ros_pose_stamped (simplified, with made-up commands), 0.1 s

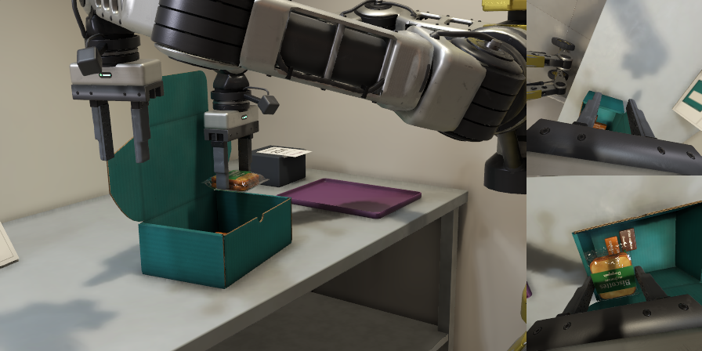R 513 -12 128, 0 1 -100, -7 100 1, 69. L 486 289 231, 2 -6 -100, 99 17 1, 44. Base. Camera -148 971 406, 51 -83 -23, -86 -52 -3
right_pose: {position: {x: 0.5130, y: -0.0119, z: 0.1281}, orientation: {x: 0.036, y: -0.999, z: -0.003, w: 0.002}}
right_gripper: {position: 0.0693}
left_pose: {position: {x: 0.4858, y: 0.2895, z: 0.2307}, orientation: {x: 0.644, y: 0.765, z: -0.019, w: 0.027}}
left_gripper: {position: 0.0443}
base: {forward: 0.0000, left: 0.0000, turn_left: 0.000}

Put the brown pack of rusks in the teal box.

right_pose: {position: {x: 0.5130, y: 0.0508, z: 0.1267}, orientation: {x: 0.036, y: -0.999, z: -0.003, w: 0.001}}
right_gripper: {position: 0.0677}
left_pose: {position: {x: 0.4857, y: 0.2893, z: 0.2305}, orientation: {x: 0.644, y: 0.765, z: -0.020, w: 0.027}}
base: {forward: 0.0001, left: 0.0000, turn_left: 0.000}
